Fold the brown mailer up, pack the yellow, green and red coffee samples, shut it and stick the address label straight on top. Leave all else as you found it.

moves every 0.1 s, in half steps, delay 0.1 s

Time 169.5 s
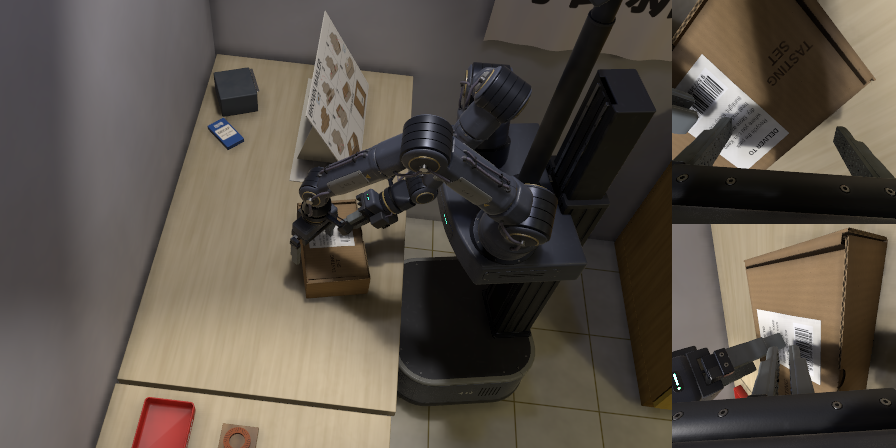C553 R533844504424564490564577509010e607734512 L516847492498600498433497426110e567731476

R502512502
hold
R502506502
hold
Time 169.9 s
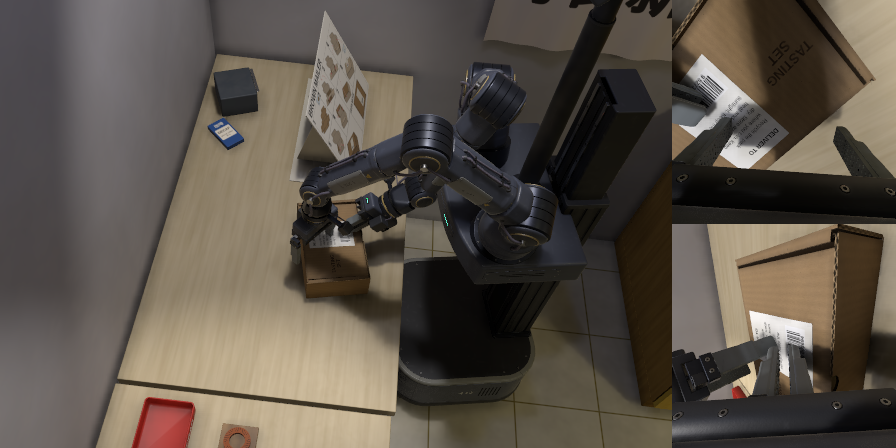C553 R534845504423564490563577509009e607735512 L516847492498600498433497426110e567731476

hold
R505468507500500490540 L506470483499496504500
R513434518502500484540 L508434462501490506500
R520418537501500482540 L512424433503488506500
R527428557503500479540 L515442413505488503500
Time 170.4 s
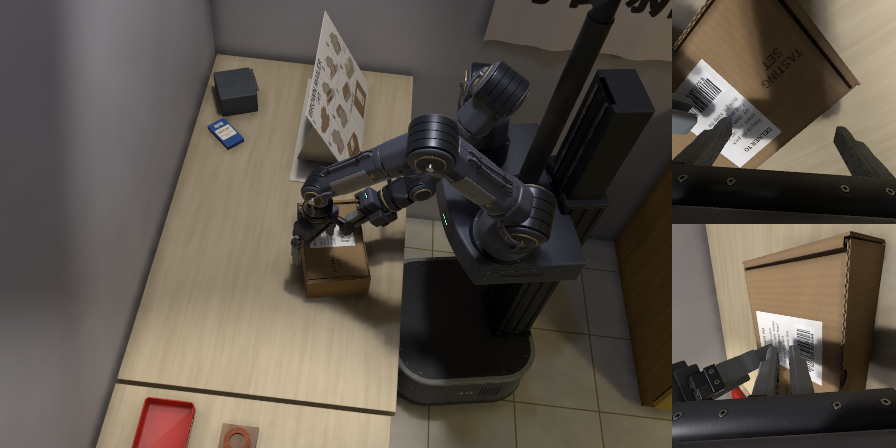C553 R535837506428569490568572510010e612724520 L516839487496600499436496423110e574724470

R527440569503500479540 L515464401507488503500
R525448571501500482540 L514468393507488503500
R517468546502500490536 L514470395507488503500
R507488519 L514474403506488501500
